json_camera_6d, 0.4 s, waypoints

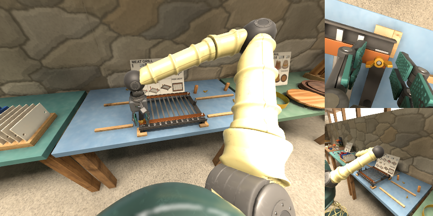R -114 65 593, 0 76 65, -98 11 -13, 50. Base. Head -31 41. Camera 522, 0 -76 -65
{"arm": {"position": [-0.114, 0.065, 0.593], "rotation": [0.173, 0.641, -0.747, -0.985, 0.110, -0.134], "gripper": 0.050}, "base": [0.000, 0.000, 0.000], "head": [-0.543, 0.708]}

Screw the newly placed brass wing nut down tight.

{"arm": {"position": [-0.114, 0.066, 0.593], "rotation": [0.849, 0.344, -0.400, -0.528, 0.549, -0.648], "gripper": 0.050}, "base": [0.000, 0.000, 0.000], "head": [-0.543, 0.708]}
